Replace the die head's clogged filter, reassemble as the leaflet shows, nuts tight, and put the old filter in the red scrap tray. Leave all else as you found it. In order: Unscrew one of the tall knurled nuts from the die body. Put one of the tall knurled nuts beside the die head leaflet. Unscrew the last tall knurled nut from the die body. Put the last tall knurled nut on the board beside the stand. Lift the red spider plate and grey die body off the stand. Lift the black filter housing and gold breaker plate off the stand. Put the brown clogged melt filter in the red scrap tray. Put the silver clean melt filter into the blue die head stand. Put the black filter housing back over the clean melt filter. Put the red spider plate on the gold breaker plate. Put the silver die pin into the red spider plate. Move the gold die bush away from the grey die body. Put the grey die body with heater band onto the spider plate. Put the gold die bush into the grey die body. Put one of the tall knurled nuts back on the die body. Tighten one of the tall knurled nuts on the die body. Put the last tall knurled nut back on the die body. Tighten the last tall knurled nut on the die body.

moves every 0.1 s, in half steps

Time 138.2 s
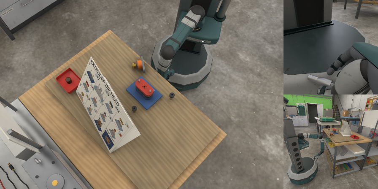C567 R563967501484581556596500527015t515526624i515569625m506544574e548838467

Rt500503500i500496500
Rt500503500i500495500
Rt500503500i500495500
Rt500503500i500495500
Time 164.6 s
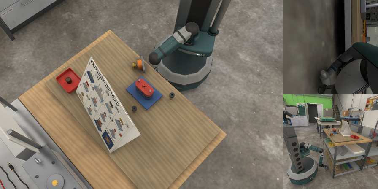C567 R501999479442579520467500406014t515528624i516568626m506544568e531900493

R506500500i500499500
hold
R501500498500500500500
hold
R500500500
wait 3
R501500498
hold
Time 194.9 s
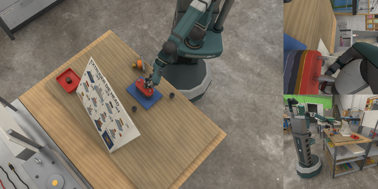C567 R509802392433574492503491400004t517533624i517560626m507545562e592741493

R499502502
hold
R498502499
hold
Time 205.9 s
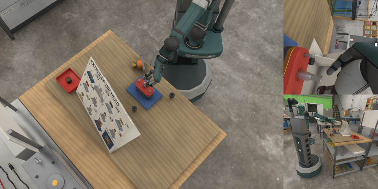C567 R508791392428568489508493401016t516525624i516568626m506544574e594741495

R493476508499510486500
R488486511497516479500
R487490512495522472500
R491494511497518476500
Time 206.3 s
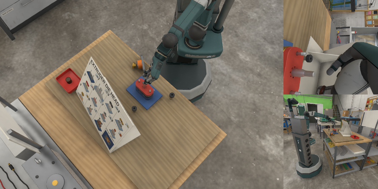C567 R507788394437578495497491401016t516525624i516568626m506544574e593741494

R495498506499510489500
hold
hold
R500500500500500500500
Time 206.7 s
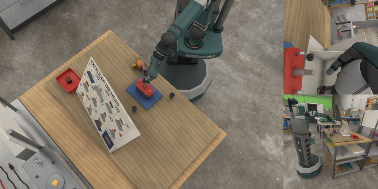C567 R506788395441581497492490401016t516525624i516568626m506544574e593741493

R497500503500506494500t500489500i500511500
R492496509497516482500
R487496512497522473500
R485496514497526473500
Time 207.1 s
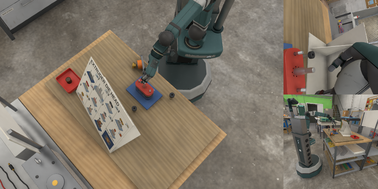C567 R505787397453588502479490403032t515515625i516579626m506544574e591741492

R487496515497526473500
R486498517497528473500
R487498515497528473500
R486500517497528473500
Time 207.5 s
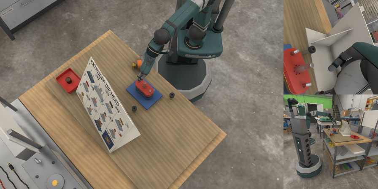C567 R503787400473596506458494409033t516514624i516579626m506544574e588741489

R486498517498528475500
R486500517497528476500
R486502517497530476500
R486500517497530476500
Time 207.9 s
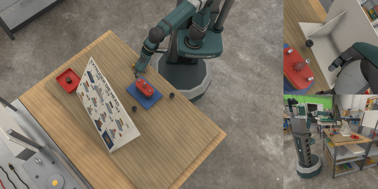C567 R501788403492599508439502421033t516514624i516579626m506544574e584742486

R487500515498530477500
R487502518498530477500
R487504518498532477500
R487502518498532477500
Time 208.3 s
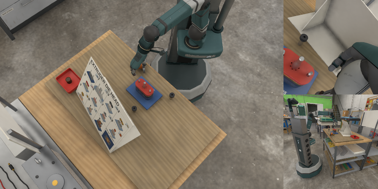C567 R500788407511599506424512437033t516514624i516579626m506544574e580743483

R487502518500532479500
R489504519499532480500
R490506518499532480500
R489504519501532480500
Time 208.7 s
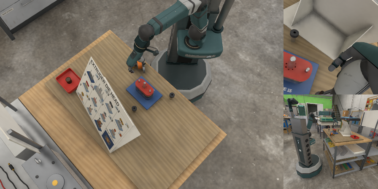C567 R498789410526597501413524456033t516514624i516579626m506544574e577744481

R489504519501532480500
R490506518500534482500
R491506519502534483500
R490506521502534483500
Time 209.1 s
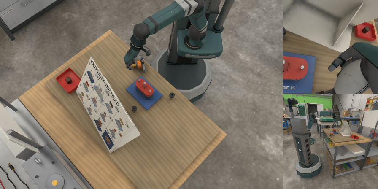C567 R497790414539592494409536479033t516514624i516579626m506544574e573746480

R490506518503534481500
R491506519504534483500
R491508519503534484500
R493508520503534484500
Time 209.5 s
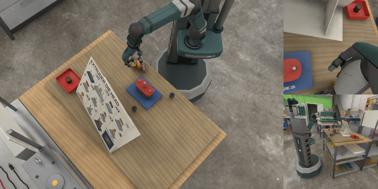C567 R495791417547587484412548503033t516514624i516579626m506544574e569747478

R493508520505534485500
R491508519506534484500
R494508519506534484500
R496510517507534485500
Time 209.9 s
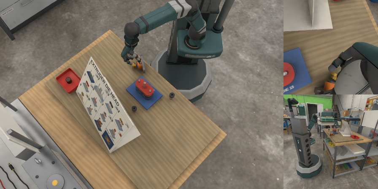C567 R494793421551582475422557526033t516514624i516579626m506544574e565749478

R494510519507534485500
R494510519507534485500
R497510519509536487500
R497512519509536487500
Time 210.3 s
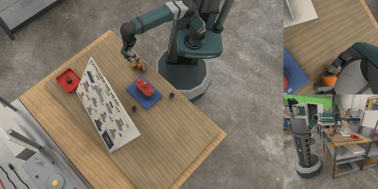C567 R493795424552579466438561549033t516514624i516579626m506544574e562750477

R497512519510534488500
R496512517510534488500
R497514516510534488500
R498514517512534489500
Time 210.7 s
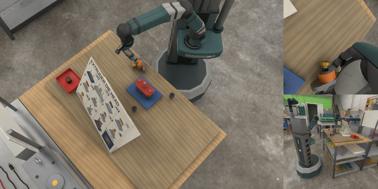C567 R492797428549577460458562567033t516514624i516579626m506544574e559752476

R498516517512534489500
R498518517515534489500
R500514513511526491500
R500506506
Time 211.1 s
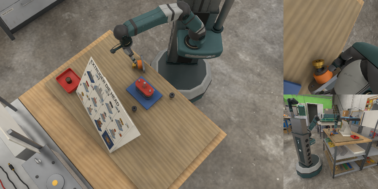C567 R492800431545578456478558579033t516514624i516579626m506544574e556754476

R500502500501502498500
hold
R501500498
hold
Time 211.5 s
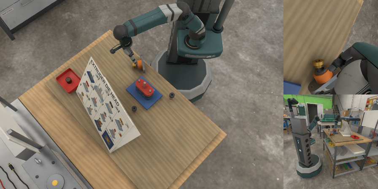C567 R492800431545578456478557579033t516514624i516579626m506544574e556754475

hold
R503500500
hold
hold
hold
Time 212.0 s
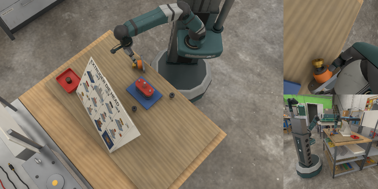C567 R492800431545578456478557579033t516514624i516579626m506544574e556754476

R499508507507514495500
R498518514512528492500
R497526516516534490500
R500532516518534492500
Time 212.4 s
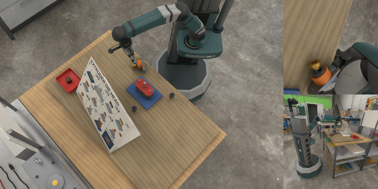C567 R492804434542579455493552585033t516514624i516579626m506544574e554755475

R500542516518532492500
R500550516518528492500
R499550510514520493500
R500544503508512497500
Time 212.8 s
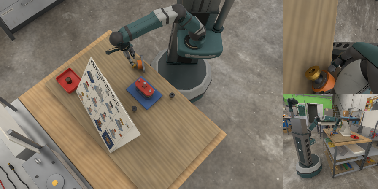C567 R491814437537582457514541590033t516514624i516579626m506544574e551757474

R500526500
hold
hold
R501500498
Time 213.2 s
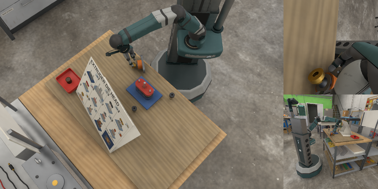C567 R491817437537582457516540590033t516514624i516579626m506544574e550758474

R502502501t500502500i500499500
R500512506501502498500t500510499i500491499m500500499
R501522508t500502500i500499500m501500500
R500528503501500498500t501513498i501488498m500500498
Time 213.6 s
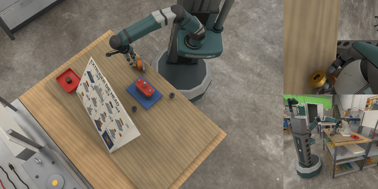C567 R491820438537582457517539590025t516519624i516575625m506544574e550758474

R500526497t499497500i499502500m500500501
R500524494500498500500
R498520493500498500500i499506501
R500510494
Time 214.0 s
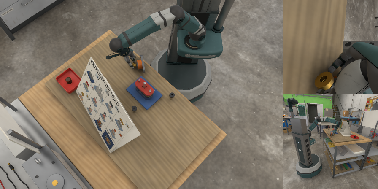C567 R491825437538582458517539591028t515517624i515576625m506544574e549759474

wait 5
R499502502
hold
hold
R497502500t500505500i500494499
R496502502i500494500
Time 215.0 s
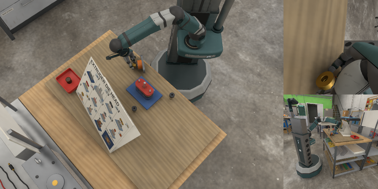C567 R491825437538582458517539591025t515519624i515574625m506544575e549759473

Rt500505500
R499500502t500504500i500496500
Rt500499500i500499500
Rt501504500i501494499m500500499
